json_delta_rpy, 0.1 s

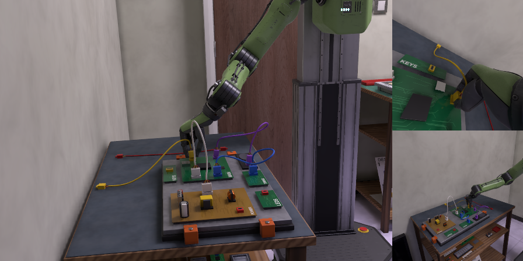R 392 -597 838, -2 -6 -100, -25 -97 6, 4, tips 7 33 124, 16 60 127, 6 45 62, -10 43 56. Base. Camera 1671 -613 1271, -96 3 -27, 4 100 -5

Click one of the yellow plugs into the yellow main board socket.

{"arm": {"position": {"x": 0.8, "y": -0.1, "z": 1.3}, "grip": 0.00}}
